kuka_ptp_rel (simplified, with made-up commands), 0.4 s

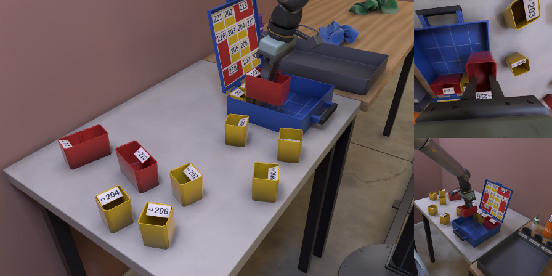R joints 42 23 -44 116 24 37 -9, 124 -478 131, 0 -21 -98, 100 -2 0, 29. Torso joints 467. Camera 891 -95 540, -65 -50 -57, -59 81 -3

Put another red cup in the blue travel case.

PTP_REL {A1 0.91, A2 -0.60, A3 0.28, A4 1.08, A5 0.34, A6 -0.80, A7 -1.53}
GRIP(32.1)
